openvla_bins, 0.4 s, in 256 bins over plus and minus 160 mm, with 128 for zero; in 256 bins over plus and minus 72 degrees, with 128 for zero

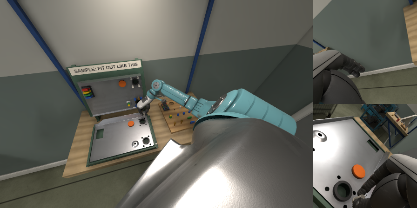R -85 64 707, -3 70 71, -94 23 -27, 0, tips 15 35 124, 16 56 126, 6 45 63. L -447 333 204, 0 70 72, 76 46 -45, 96, tips 15 12 123, 21 -106 124, 4 -106 125. Base. Head -50 46. Camera 633, 0 -69 -72

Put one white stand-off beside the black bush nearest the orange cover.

128 138 138 128 128 128 1 128 128 128 128 128 128 128 128 128 128 128 128 128 128 128 255 128 128 128 128 128 128 128 128 128 128 128 128 128 128
